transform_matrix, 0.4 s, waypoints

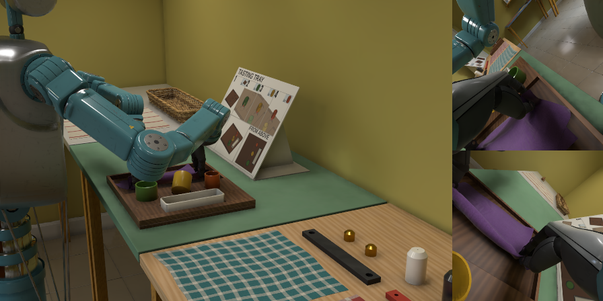R 480 -268 834, 1 1 -100, 32 95 1, 0, tips 14 35 123, 21 45 124, 4 47 122. L 299 -220 833, 1 -1 -100, 31 95 -1, 0, tips 16 -45 121, 21 -55 125, 3 -48 124. Base. Camera -462 -1595 1400, 59 75 -30, 78 -62 -2
right matrix: -0.946 0.324 0.007 0.480 0.324 0.946 0.013 -0.268 -0.003 0.015 -1.000 0.834; gripper: 0.000; thumb: 0.014 0.035 0.123; index: 0.021 0.045 0.124; middle: 0.004 0.047 0.122
left matrix: -0.949 0.314 0.005 0.299 0.314 0.949 -0.015 -0.220 -0.010 -0.013 -1.000 0.833; gripper: 0.000; thumb: 0.016 -0.045 0.121; index: 0.021 -0.055 0.125; middle: 0.003 -0.048 0.124
base: 0.000 0.000 0.000

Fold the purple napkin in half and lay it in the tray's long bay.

right matrix: -0.949 0.316 0.005 0.478 0.316 0.949 0.011 -0.273 -0.001 0.012 -1.000 0.833; thumb: 0.018 0.061 0.112; index: 0.018 0.029 0.116; middle: 0.004 0.047 0.121
left matrix: -0.950 0.313 0.007 0.298 0.313 0.950 -0.018 -0.225 -0.012 -0.015 -1.000 0.833; thumb: 0.018 -0.063 0.112; index: 0.020 -0.037 0.117; middle: 0.005 -0.041 0.120
